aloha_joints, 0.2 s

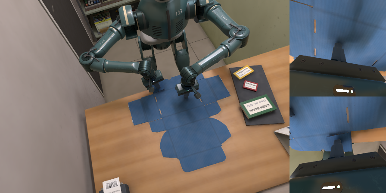R joints 87 50 -90 121 -86 76 -116, 376 -124 25, -3 25 -97, 9 -96 -26, 0. L joints 95 15 -100 86 -85 82 -104, 472 14 15, 1 0 -100, 9 -100 0, 0. Torso joints 266. Base. Camera 960 -185 971, -49 -3 -87, 18 98 -13
[1.656, 0.253, -1.744, 1.499, -1.481, 1.423, -1.815, 0.00, 1.524, 0.873, -1.572, 2.106, -1.501, 1.322, -2.022, 0.00, 0.266, 0.000, 0.000, 0.000]

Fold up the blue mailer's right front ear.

[1.646, 0.251, -1.750, 1.497, -1.485, 1.414, -1.815, 0.00, 1.562, 0.913, -1.535, 2.108, -1.438, 1.369, -2.057, 0.00, 0.266, 0.000, 0.000, 0.000]
